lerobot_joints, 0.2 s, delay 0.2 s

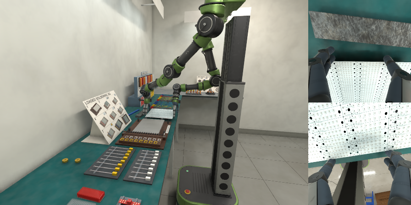R joints 2 -26 109 40 -82 88, 289 -158 31, -1 0 -100, -9 -100 0, 119, tips 0 -68 146, 12 68 146, -12 67 147. L joints -33 39 28 44 -55 95, 554 -158 33, 1 0 -100, -9 -100 0, 118, tips 0 68 146, 12 -67 147, -12 -67 147. Torso joints 749. Base. Camera 206 1264 481, 19 -95 -24, -98 -19 0
{"right_j1.pos": 2.1, "right_j2.pos": -26.2, "right_j3.pos": 108.6, "right_j4.pos": 40.5, "right_j5.pos": -82.4, "right_j6.pos": 87.7, "right_grip.pos": 94, "right_thumb_x.pos": 0.0, "right_thumb_y.pos": -68.2, "right_thumb_z.pos": 145.6, "right_index_x.pos": 11.5, "right_index_y.pos": 67.6, "right_index_z.pos": 146.4, "right_middle_x.pos": -11.5, "right_middle_y.pos": 67.4, "right_middle_z.pos": 146.5, "left_j1.pos": -32.9, "left_j2.pos": 39.5, "left_j3.pos": 27.5, "left_j4.pos": 44.0, "left_j5.pos": -54.7, "left_j6.pos": 95.1, "left_grip.pos": 94, "left_thumb_x.pos": 0.0, "left_thumb_y.pos": 68.1, "left_thumb_z.pos": 145.7, "left_index_x.pos": 11.5, "left_index_y.pos": -66.8, "left_index_z.pos": 146.8, "left_middle_x.pos": -11.5, "left_middle_y.pos": -67.4, "left_middle_z.pos": 146.7, "t1.pos": 748.6, "forward.pos": 0.0, "left.pos": 0.0, "turn_left.pos": 0.0}

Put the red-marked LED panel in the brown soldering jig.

{"right_j1.pos": -6.4, "right_j2.pos": -26.1, "right_j3.pos": 113.8, "right_j4.pos": 39.6, "right_j5.pos": -80.6, "right_j6.pos": 97.7, "right_grip.pos": 95, "right_thumb_x.pos": 0.0, "right_thumb_y.pos": -68.3, "right_thumb_z.pos": 145.4, "right_index_x.pos": 11.5, "right_index_y.pos": 66.6, "right_index_z.pos": 147.4, "right_middle_x.pos": -11.5, "right_middle_y.pos": 67.4, "right_middle_z.pos": 146.4, "left_j1.pos": -30.1, "left_j2.pos": 30.7, "left_j3.pos": 48.5, "left_j4.pos": 39.7, "left_j5.pos": -65.8, "left_j6.pos": 102.3, "left_grip.pos": 95, "left_thumb_x.pos": 0.0, "left_thumb_y.pos": 69.1, "left_thumb_z.pos": 145.2, "left_index_x.pos": 11.5, "left_index_y.pos": -67.2, "left_index_z.pos": 146.7, "left_middle_x.pos": -11.5, "left_middle_y.pos": -67.4, "left_middle_z.pos": 146.7, "t1.pos": 748.7, "forward.pos": -0.1, "left.pos": 0.2, "turn_left.pos": 0.0}
